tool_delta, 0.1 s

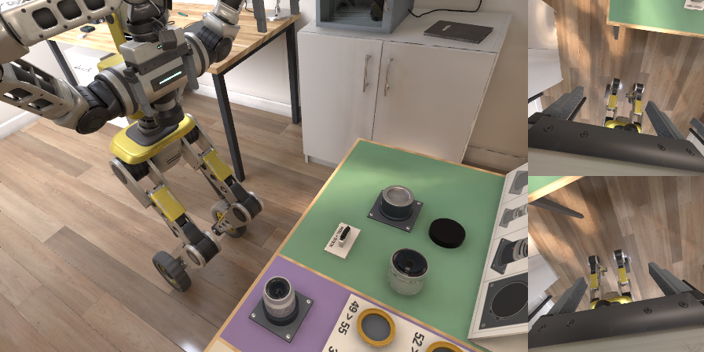R -228 320 625, 0 100 0, -64 0 -76, 110. L 4 255 818, 0 100 0, -64 0 -76, 110. Base. Camera 1376, -8 66 74, 99 12 0

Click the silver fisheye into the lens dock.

R502500501500500500500 L502500501500500500500 B532500480
